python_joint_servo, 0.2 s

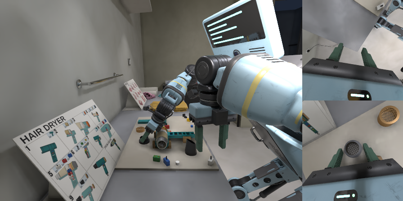R joints 145 -4 -125 78 -98 58 -85, 647 23 44, 56 -7 -82, -13 -99 0, 63. L joints 156 75 -93 127 -66 106 -14, 368 340 194, 0 0 -100, -94 -35 1, 58. Torso joints 291. Base. Camera 441 748 424, 21 -95 -23, -98 -21 -5
right.servo_j([2.536, -0.061, -2.189, 1.368, -1.713, 1.017, -1.484])
right.gripper.move(0.063)
left.servo_j([2.722, 1.308, -1.626, 2.224, -1.151, 1.856, -0.239])
left.gripper.move(0.058)
torso.move(0.291)
base.move(0.000, 0.000, 0.000)

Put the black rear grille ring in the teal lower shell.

right.servo_j([2.527, -0.063, -2.194, 1.368, -1.724, 1.011, -1.475])
